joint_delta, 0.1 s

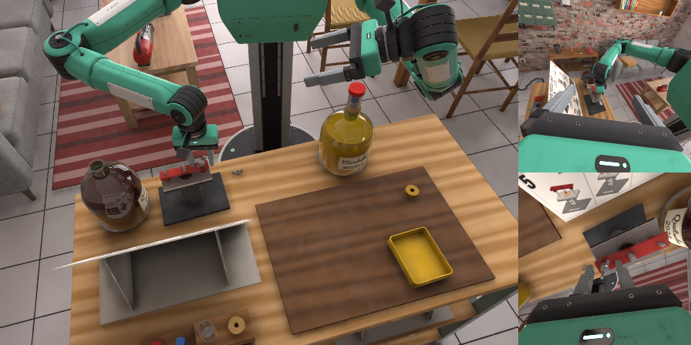R joints 81 47 -87 109 -97 88 62, 549 -213 170, 0 -1 -100, 1 -100 1, 42. L joints 69 25 -30 91 -65 87 -37, 587 63 516, -18 -92 -36, -98 20 -3, 110. Torso joints 697. Base. Camera 1185 -40 975, -59 -2 -81, 2 100 -4

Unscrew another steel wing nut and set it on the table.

R492500510501493506803500 B500500500
